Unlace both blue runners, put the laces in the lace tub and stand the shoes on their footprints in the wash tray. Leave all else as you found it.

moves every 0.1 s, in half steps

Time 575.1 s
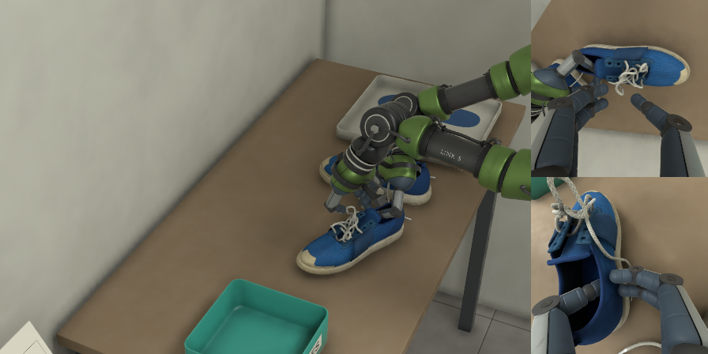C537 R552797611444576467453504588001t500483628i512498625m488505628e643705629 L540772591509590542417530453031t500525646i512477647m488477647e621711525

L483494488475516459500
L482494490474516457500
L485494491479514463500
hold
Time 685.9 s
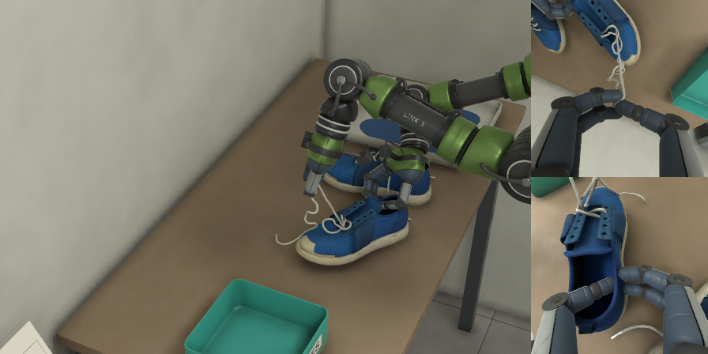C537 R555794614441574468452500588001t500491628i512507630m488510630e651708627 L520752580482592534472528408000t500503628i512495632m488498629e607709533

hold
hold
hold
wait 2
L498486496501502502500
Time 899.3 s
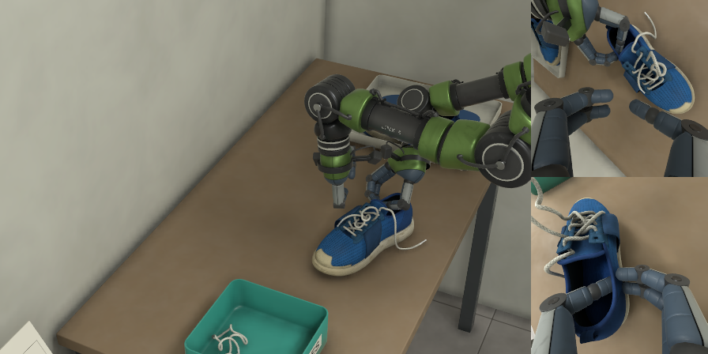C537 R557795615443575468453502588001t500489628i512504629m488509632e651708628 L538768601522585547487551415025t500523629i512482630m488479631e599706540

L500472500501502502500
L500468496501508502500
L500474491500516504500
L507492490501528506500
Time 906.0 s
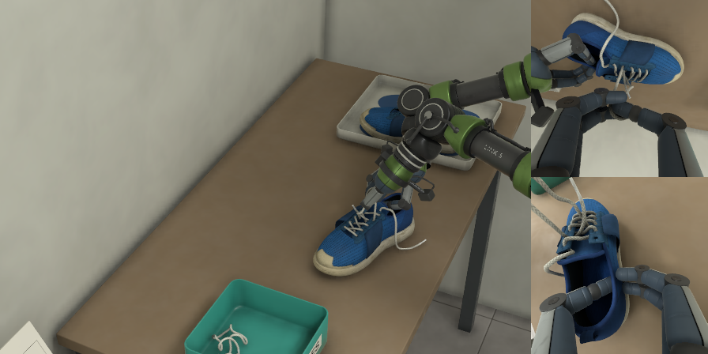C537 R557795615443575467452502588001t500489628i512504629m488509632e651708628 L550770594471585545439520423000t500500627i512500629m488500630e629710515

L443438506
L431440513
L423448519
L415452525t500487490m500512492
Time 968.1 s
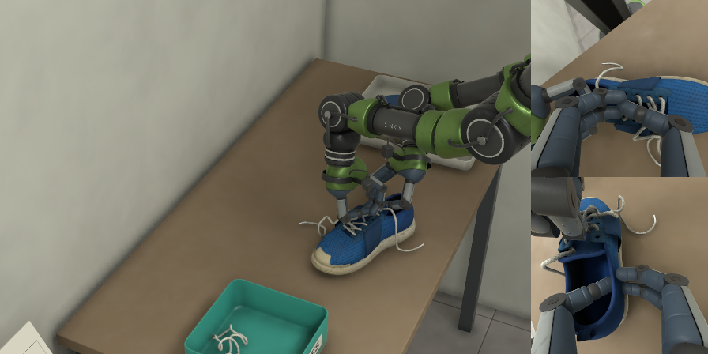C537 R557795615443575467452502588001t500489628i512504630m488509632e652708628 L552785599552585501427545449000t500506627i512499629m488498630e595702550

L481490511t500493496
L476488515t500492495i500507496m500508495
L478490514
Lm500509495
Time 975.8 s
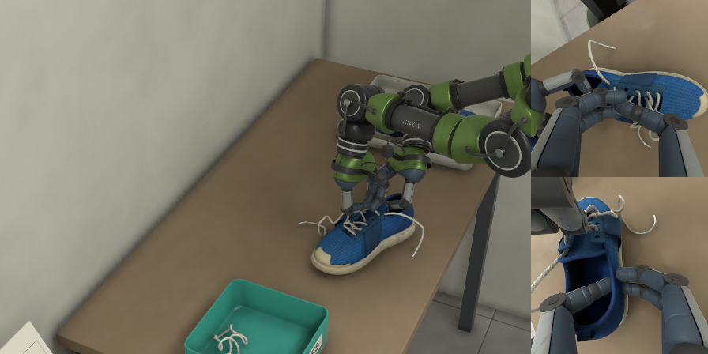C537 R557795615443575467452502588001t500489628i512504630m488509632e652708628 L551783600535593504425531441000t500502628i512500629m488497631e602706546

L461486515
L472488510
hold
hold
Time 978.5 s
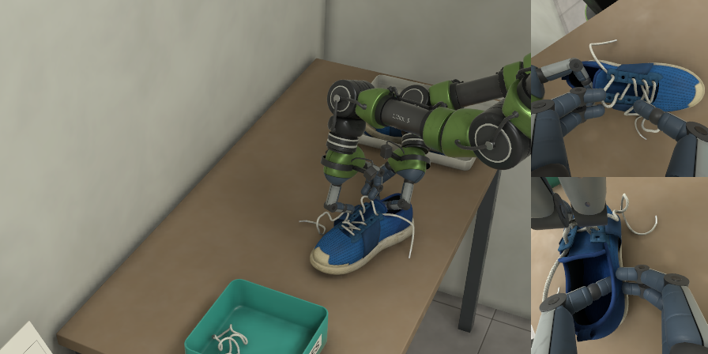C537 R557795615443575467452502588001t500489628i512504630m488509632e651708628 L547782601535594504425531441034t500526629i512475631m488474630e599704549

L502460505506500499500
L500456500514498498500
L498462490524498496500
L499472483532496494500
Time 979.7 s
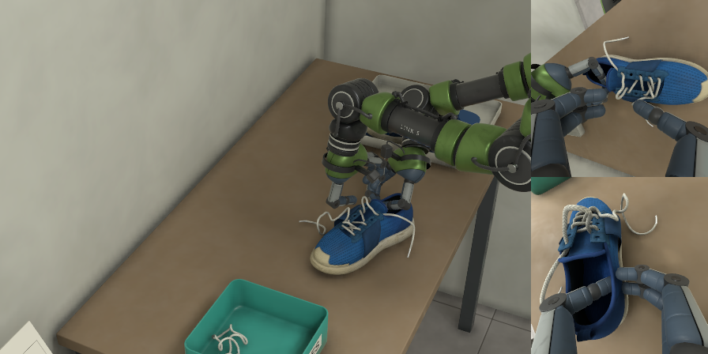C537 R557795615443575467452502588001t500489628i512504630m488509632e651708628 L547774600536589528428546448031t500525629i512477631m488477631e606708538

L518520485539480518500t500495500i500505500m500505500
L518520485539478518500t500495500i500505500m500504500
L518522485539478518500t500495500i500505500
L518522487539478518500t500498499i500502499m500502499
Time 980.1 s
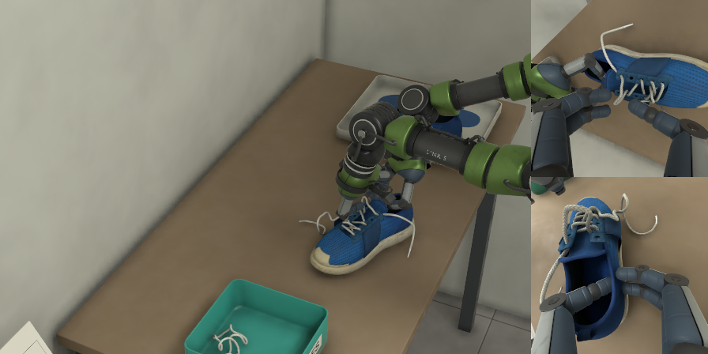C537 R557795615443575467452502588001t500489628i512504630m488509632e651708628 L549777598523584550429549449019t500519629i512483631m488483631e617711528

L517522490536480517500t500493496i500506497m500506497
L516524497531484515500t500498499i500502499m500502499
L514526507522488510500t500495498i500504499m500504499
L510530517t500502503i500498502m500498502
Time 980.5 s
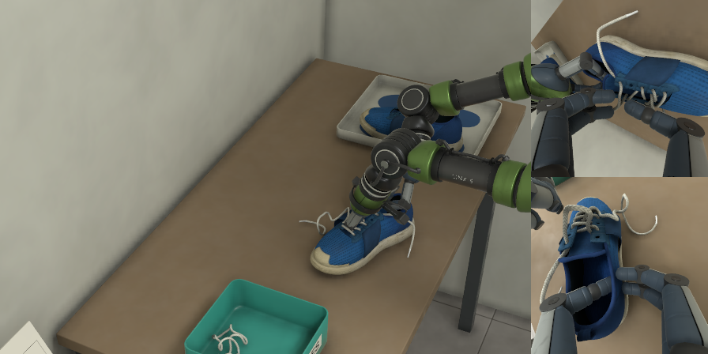C537 R557795615443575467452502588001t500489628i512504630m488509632e651708628 L552781598511575565430553452011t500514627i512486629m488486629e626711521

L506530524
L505522520
hold
hold
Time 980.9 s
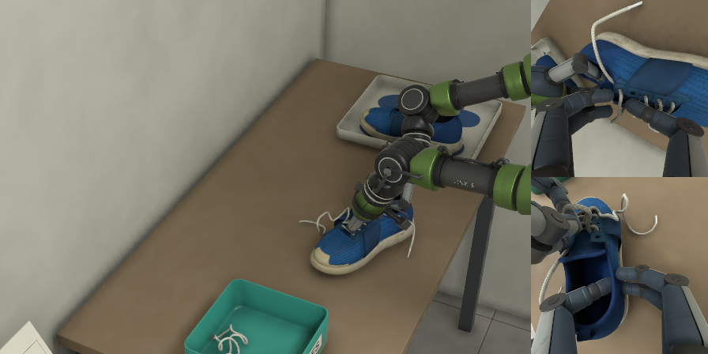C537 R557795615443575467452502588001t500489628i512504630m488509632e651708628 L552785601509573567430553452014t500516630i512485631m488485631e625711522

hold
hold
Lt500495500i500505500m500505500
hold
Lt500495500i500505500m500505500
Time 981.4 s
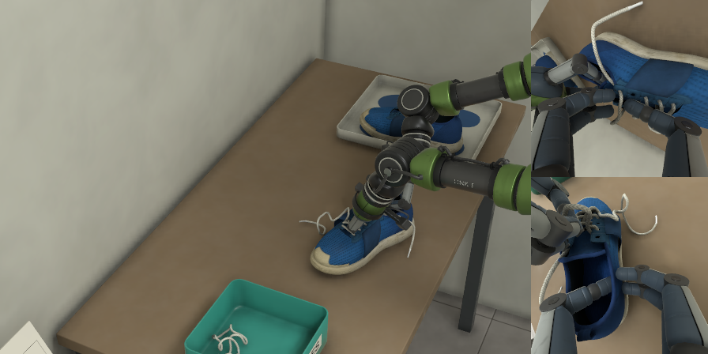C537 R557795615443575467452502588001t500489628i512504630m488509632e651708628 L552785601509573567430553452009t500513630i512487631m488487631e625711522

Lt500495500i500501500m500505500
L500500500t500495500m500505500
Lt500495500m500505500
Lt500495500m500505500
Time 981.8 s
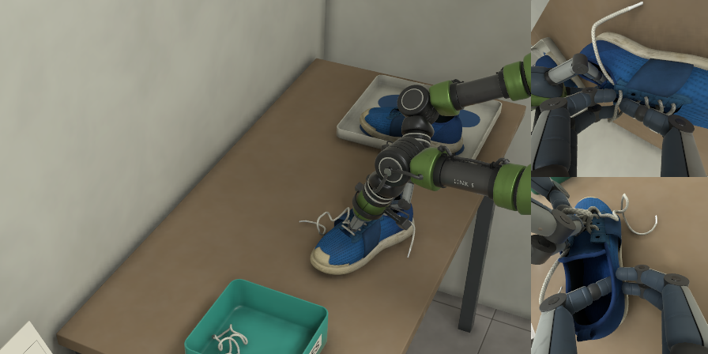C537 R557795615443575467452502588001t500489628i512504630m488509632e651708628 L552785601510573567430553452001t500508630i512487631m488493631e625711522

Lt500495500m500505500
Lt500495500m500505500
Lt500497497i500503498m500503498
Lt500496496i500505498m500504497
hold
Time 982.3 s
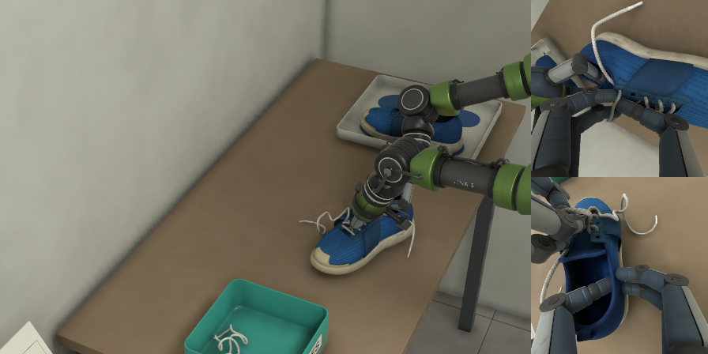C537 R557795615443575467452502588001t500489628i512504630m488509632e651708628 L552785601509573567430553452000t500504629i512489630m488496631e625711522

L500496500t500495498i500504499m500504498
L499494498t500495498i500504499
L497488497t500495497i500505498m500505498
L495482498
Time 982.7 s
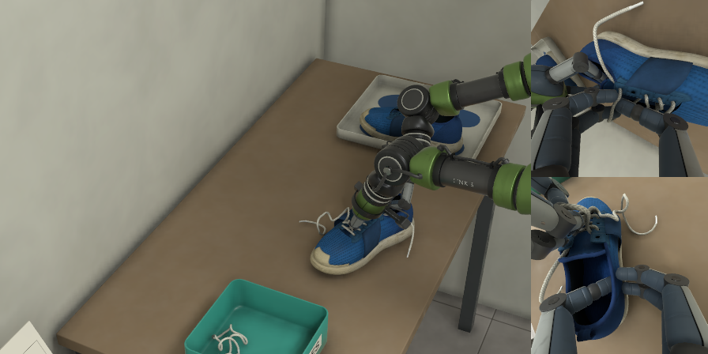C537 R557795615443575467452502588001t500489628i512504630m488509632e651708628 L552784601509574567430553452000t500503629i512490630m488496631e625711522

L490474498t500495496m500505497
L484468498t500494496m500505497
L477462502i500505498
L468460508t500493496m500506497
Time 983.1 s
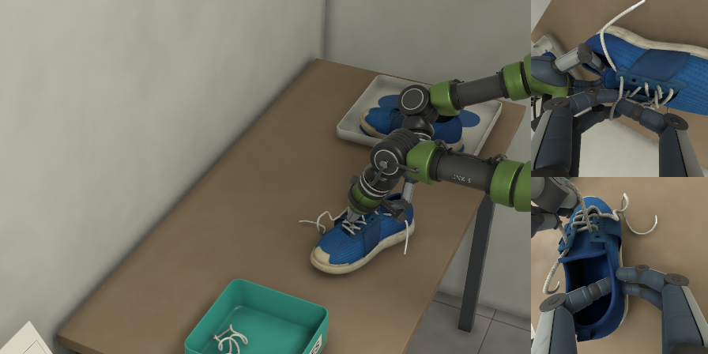C537 R557795615443575467452502588001t500489628i512505630m488509632e651708628 L550781601510574567430553452000t500503629i512490630m488497631e625711522

L457458517t500493495i500505497m500506496
L446458526t500492495i500506497m500507495
L446462526t500491494i500507497
L459470521m500508494
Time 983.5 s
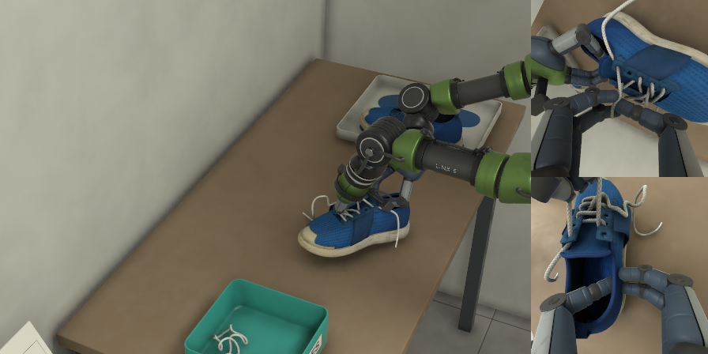C537 R556793616441574468453500588001t500490627i512508628m488508632e652708628 L543776604511574566431553451000t500502629i512491630m488497633e620711526

Lt500491493i500508496m500509493
L483478506t500490493
Lm500510492
Li500509496
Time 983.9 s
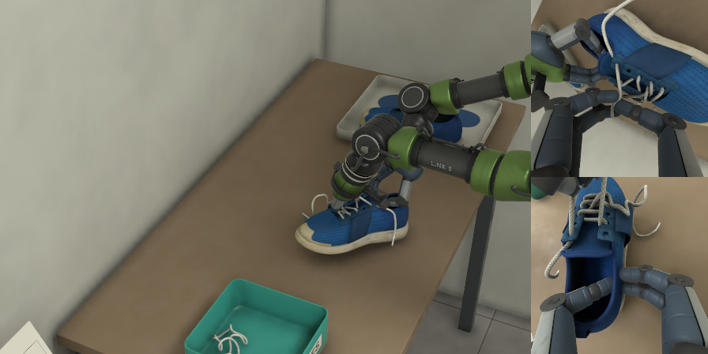C537 R556793616441574468453500588001t500490627i512508628m488508632e652708628 L543776604511574566431553451000t500501629i512491630m488497633e618711527

L486482504t500490492m500511491
Lt500489491i500510495
Lm500511490
Lt500488491i500510495m500512490
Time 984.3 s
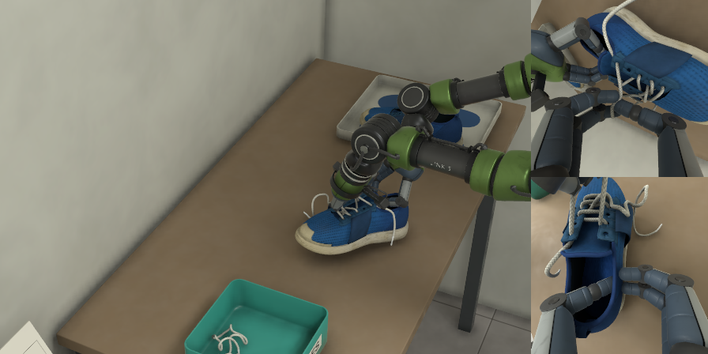C537 R556793616441574468453500588001t500490627i512508628m488508632e652708628 L542776605511574566431553451000t500501628i512491630m488497633e618711527

hold
Lt500488490i500511494
Lt500487490m500513489
Lt500487489
Li500512494
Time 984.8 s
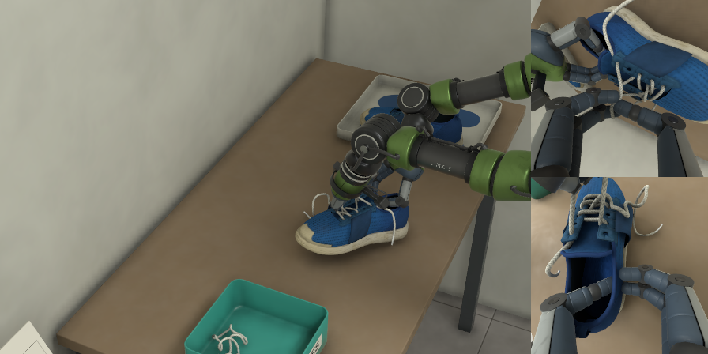C537 R556793616441574468453500588001t500490627i512508628m488508632e652708628 L542776605511574566431553451000t500500628i512492629m488498633e618711527

Lt500486489m500514489
Lt500486488i500512493m500514488
hold
Lm500514488
L494488501
L498494501
L503502501
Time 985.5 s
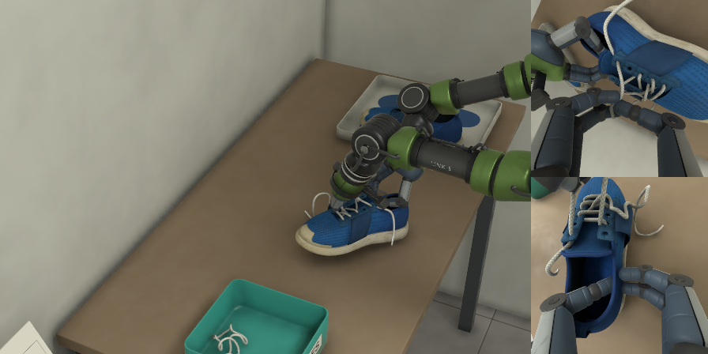C537 R556793616441574468453500588001t500490627i512508629m488508632e652708628 L542776604510574566431553452000t500500628i512492629m488498633e618711527

L508508499
L514516498
L518522496
L521524497501500502500
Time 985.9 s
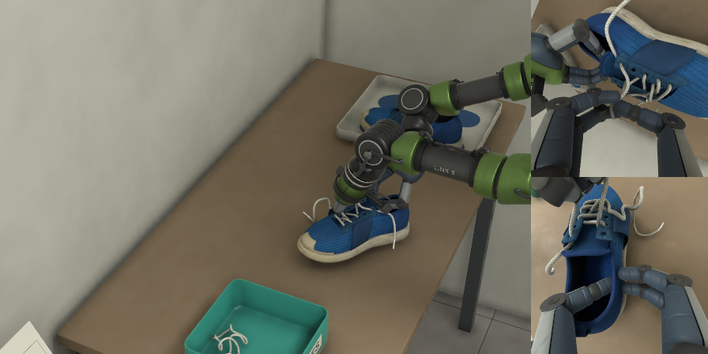C537 R556794615441574468453500588001t500490627i512507629m488508632e652708628 L543778604510573567430553452000t500499627i512493629m488499631e619711526

L523526496
L519520498t500487490
hold
L506504499
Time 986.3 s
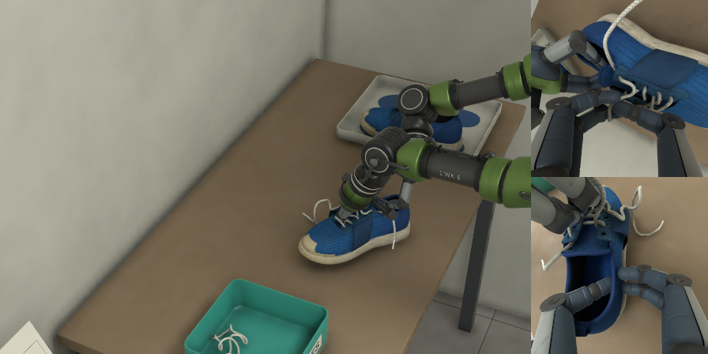C537 R556794615442575468453500588001t500489628i512507630m488508632e651708628 L546782604509573567430553452000t500499627i512493628m488499631e621711525

hold
hold
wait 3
L503498503
hold
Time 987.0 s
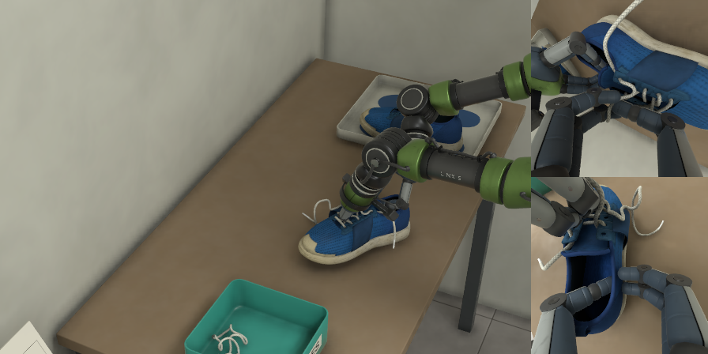C537 R556794615442575468452500588001t500489628i512507630m488508632e651708628 L546782604509573567430553452000t500499627i512493628m488499631e621711525

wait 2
Lm500512491
Lt500495494i500506497m500505494
Lt500512501i500493501m500489500
Lt500520502i500484502m500479501
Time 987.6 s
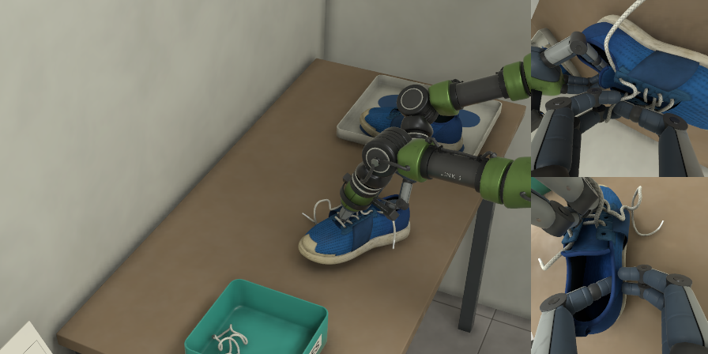C537 R556794615442575468452500588001t500489628i512507630m488508632e651708628 L547782604509574567430553452000t500500626i512493628m488498630e621711525

Lt500526504i500483503m500482501
Lt500522503i500485502m500482501
Lt500511501i500493500
Li500497500m500494499
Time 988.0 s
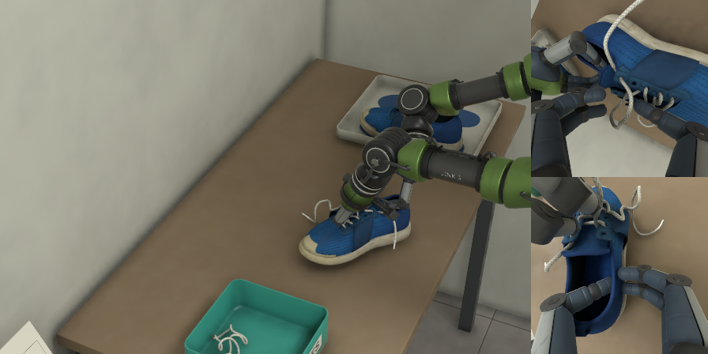C537 R556794615442575468452501588001t500489628i512507630m488508632e651708628 L547782604509574567430553452033t500526630i512475631m488477631e621711525

L503500501
L504500500
L507498501
L511484495
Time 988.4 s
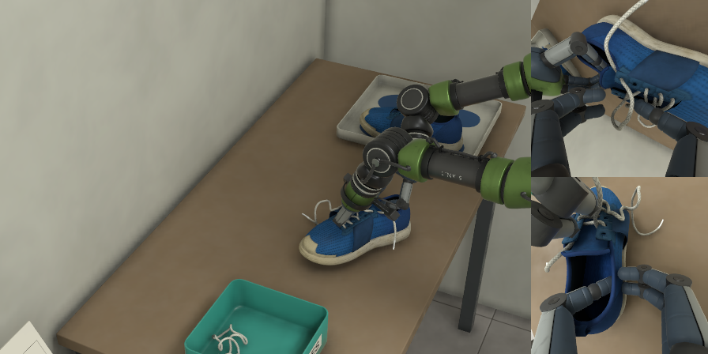C537 R556794615442575468453501588001t500489628i512507630m488508631e651708628 L547782604509574567430553452035t500526629i512475631m488475630e621711525

L513468490497502499500
L509460485492506497500
L503460483484510494500
L497468488475516489500
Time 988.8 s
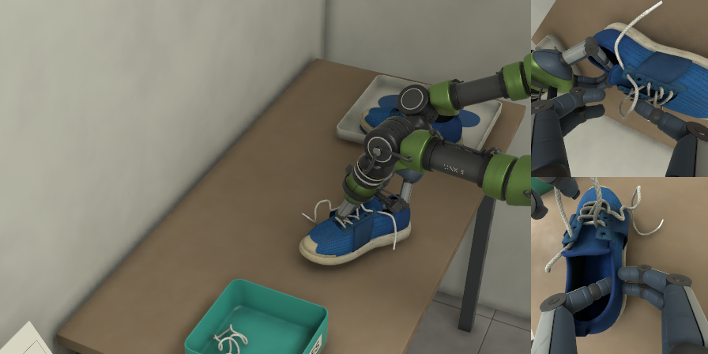C537 R556794615442575468452501588001t500489628i512507630m488508632e651708628 L548776601513577563429552452035t500526629i512475631m488475630e622711524

L492476497467522486500
L490480502461524482500
L491484504459526481500
L491484504459526481500
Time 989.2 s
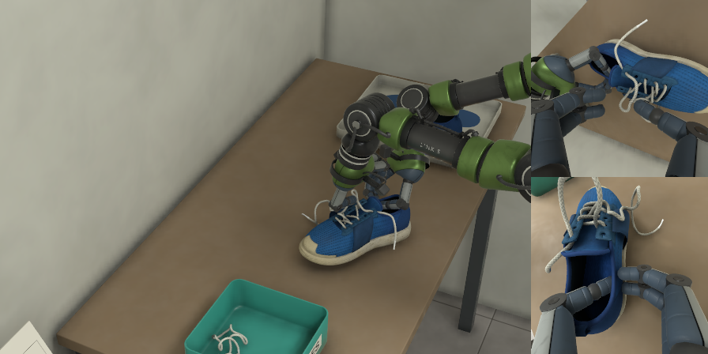C537 R556794615442575468453501588001t500489628i512507630m488508631e651708628 L547773601527586544428548451035t500526629i512475631m488475630e614710531

L491484504460526483500
L495488502470520487500
hold
hold
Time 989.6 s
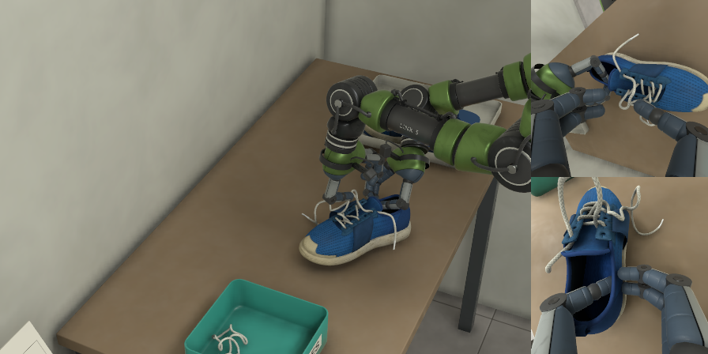C537 R556794615442575468453501588001t500489628i512507630m488508631e651708628 L546772601537589528426546451035t500526629i512475631m488475630e605708539

hold
L503498501
hold
L502500499501494502500t500495500i500505500m500507500
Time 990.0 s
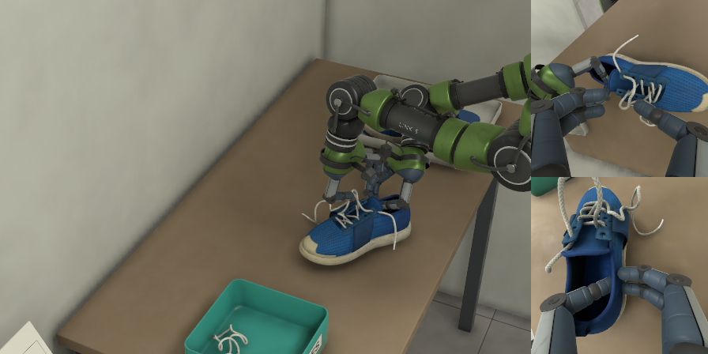C537 R556794615442575468453501588001t500489628i512507630m488508631e651708628 L546772601537589527426546451035t500526629i512475631m488475630e604708539

L506506495505480506500m500510500
L510510489509466511500t500495500i500505500m500505500
L513512485513458514500t500495500i500505500m500505500
L513512485515454513500t500495500i500505500
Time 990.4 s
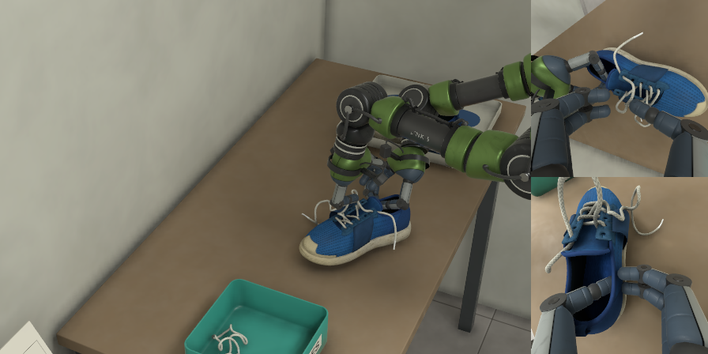C537 R556794615442575468453501588001t500489628i512507630m488508631e652708628 L547773599527589536433544441021t500520629i512481631m488482630e609709535

L513514485515454513500t500498499i500501499m500501499
L514514487515452513500t500493496i500505498m500506498
L514514487514454516500t500498499i500501500m500501500
L514514487514454516500t500494498i500505499m500504499
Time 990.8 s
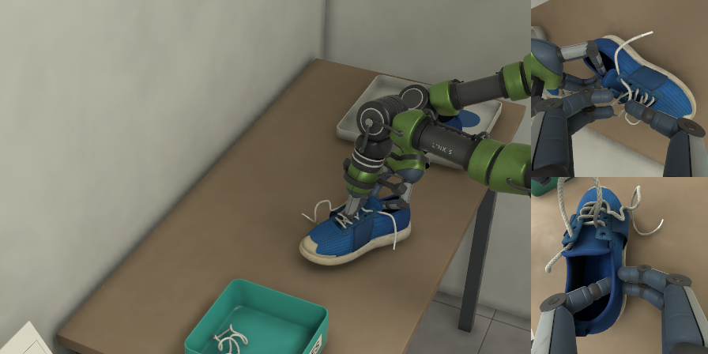C537 R556794615442575468453501588001t500489628i512507630m488508631e651708628 L548776597509587548446545429013t500515627i512484630m488486629e617711528

L514514487516454515500t500502502i500500501m500499501
L514514487515454513500t500502502
L514514487515454513500m500498501
L512516492512458512500
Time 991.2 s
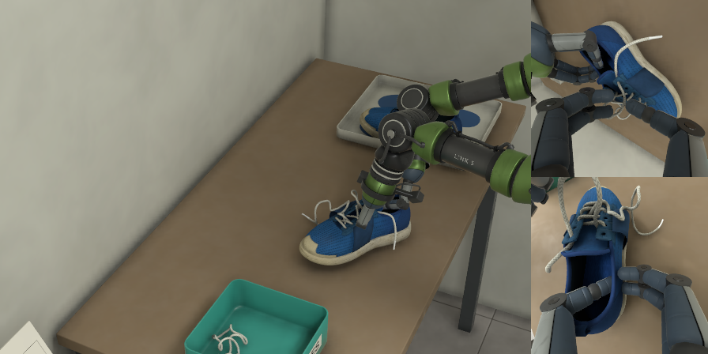C537 R556794615442575468453501588001t500489628i512507630m488508631e651708628 L550778596489583555462547421014t500516629i512485630m488485630e625711522

L508522499509468511500
L504526509508478507500
L498532516
L496530520
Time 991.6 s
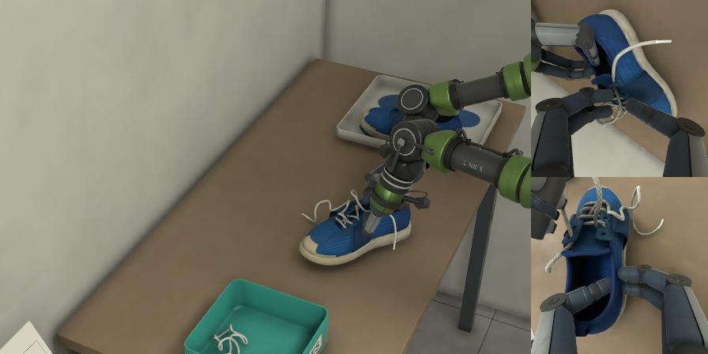C537 R556794615442575468452501588001t500489628i512507630m488508631e651708628 L550782596479580556470549418015t500517629i512485630m488485630e626711520

L496520515500498500500
hold
hold
L503500501
hold
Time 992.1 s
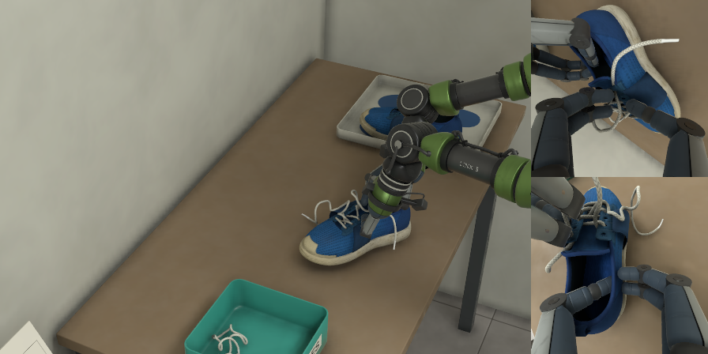C537 R556794615442575468453501588001t500489628i512507630m488508631e651708628 L549784598479580556471549418015t500517629i512485630m488485630e625711521

Lt500497500i500503500m500503500
Lt500495500i500505500m500504500
Lm500504500
Lt500495500i500505500m500505500
Lt500495500i500505500m500504500
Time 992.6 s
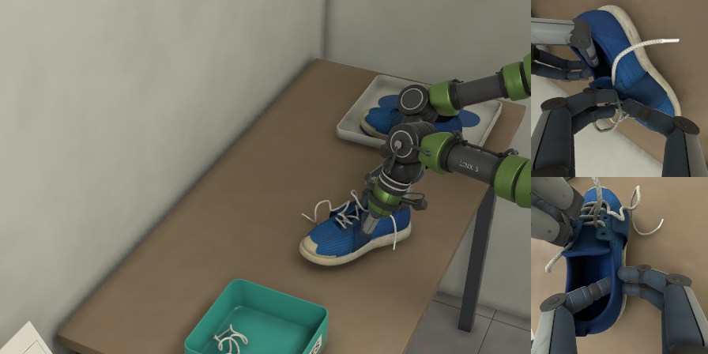C537 R556794615442575468453501588001t500489628i512507630m488508631e651708628 L549784598479580556471549418006t500512629i512489630m488489630e625711522

Lt500495500i500505500m500504500
Lt500495500i500505500m500505500
Lt500495500i500505500
Lt500495500i500505500m500505500
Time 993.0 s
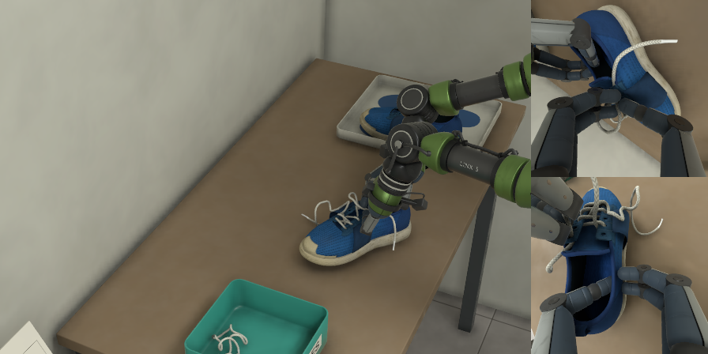C537 R556794615442575468453501588001t500489628i512507630m488508631e651708628 L549784598479580556471549418000t500507630i512493631m488492631e625711521

Lt500494500i500505500m500505500
Lt500499499i500505500m500506499
Lt500496497i500503498m500504497
Lt500489492i500507495m500509494
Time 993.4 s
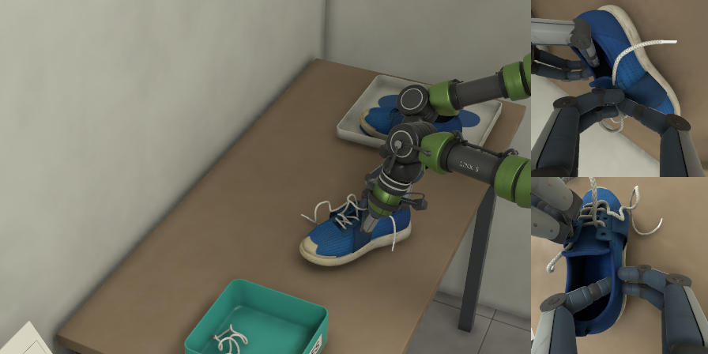C537 R556794615442575468453501588001t500489628i512507630m488508631e651708628 L549784598479580556471549418000t500506630i512497631m488494632e625711521

Lt500483487i500511492m500512491
Lt500486490i500509494m500511493
hold
hold
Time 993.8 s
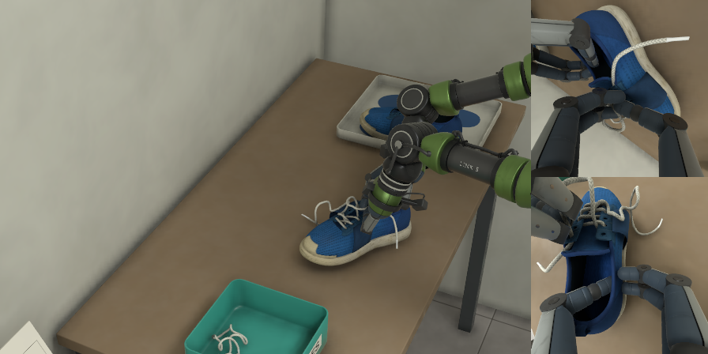C537 R556794615442575468453501588001t500489628i512507630m488508631e651708628 L549784598479580556471549418000t500502628i512498630m488496630e625711521

Lt500489492i500509495
Li500510494m500510494
Lt500488491
Lm500511494
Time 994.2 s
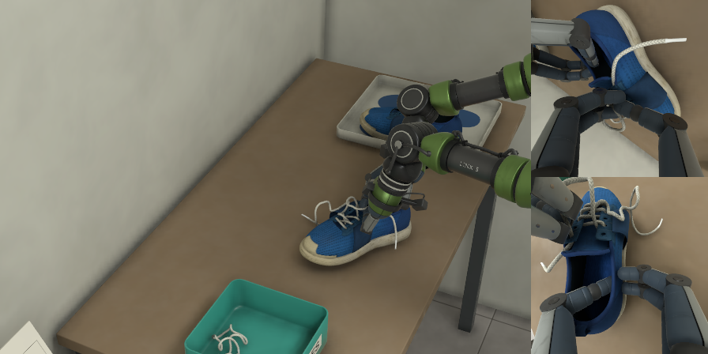C537 R556794615442575468453501588001t500489628i512507630m488508631e651708628 L549784598479580556471549418000t500501628i512498630m488496630e625711521

L500494500
L500490500
L496482500t500487490i500510493m500511493
L493476499i500511493
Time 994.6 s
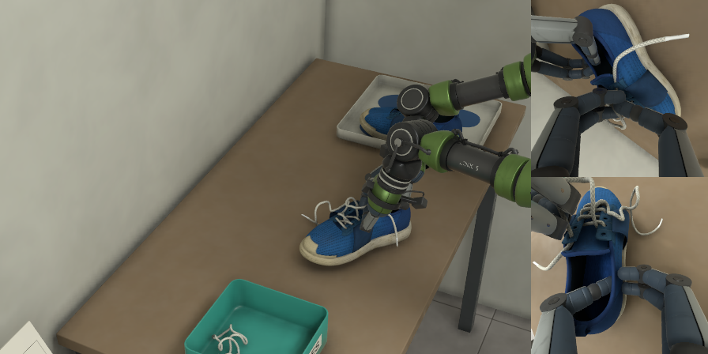C537 R556794615442575468453501588001t500489628i512507630m488508631e651708628 L549783598479580556471549418000t500501628i512499629m488496630e625711521

L490466502
L485460505t500486489m500512492
L478452514i500511493
L471450524
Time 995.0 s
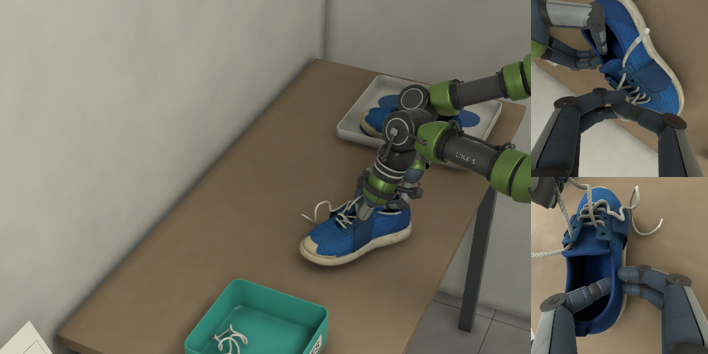C537 R556794615442575468453501588001t500489628i512507630m488508631e651708628 L546778599479580556471549418000t500501628i512499629m488496630e624711522

L463450541
L458456552
L468468545
L480480529
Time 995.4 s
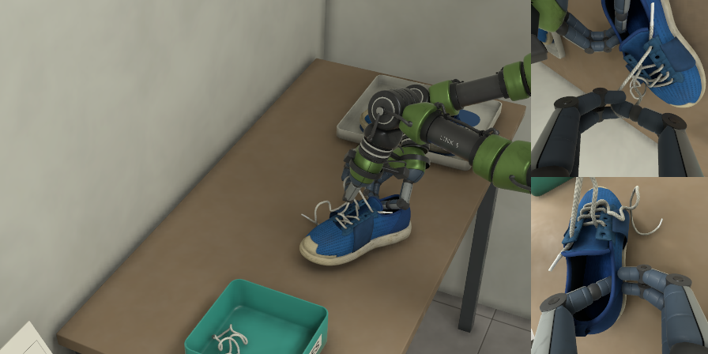C537 R556794615442575468453501588001t500489628i512507630m488508631e651708628 L540771605479580556471549418000t500500627i512499629m488496630e618711528

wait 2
Li500511493
hold
L503500501t500489491i500509494m500510493
L503502501t500502497i500497498m500499497
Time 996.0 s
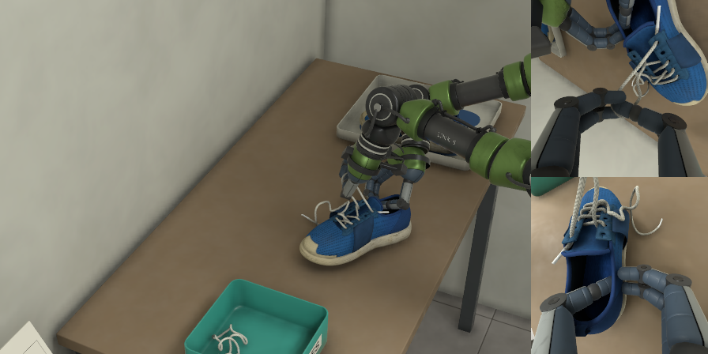C537 R556794615442575468453501588001t500489628i512507630m488508631e651708628 L539770607479580556471549418000t500501627i512499629m488496630e617711529

L504502500t500515501i500482501m500489500
L506504499t500520502i500477502m500484501
L511496500t500525503i500477502m500483501
L513480499t500519501i500483501m500483501
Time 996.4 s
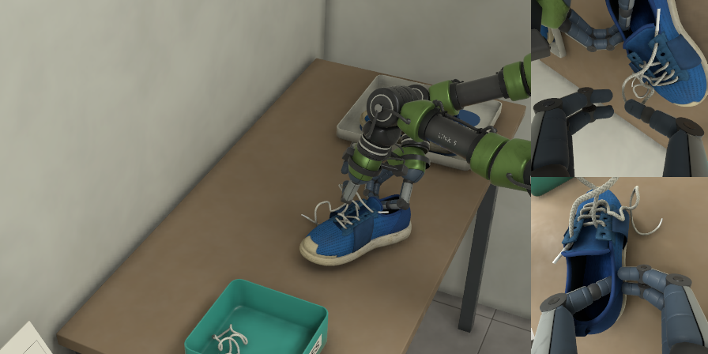C537 R556794615442575468453501588001t500489628i512507630m488508631e651708628 L540770607479580556471549418020t500519629i512480631m488484630e617711529

L515470495499504498500t500509500i500494500m500491500
L516466491497512497500t500501500i500499500
L512474488493520494500i500502500
L508488490489530494500
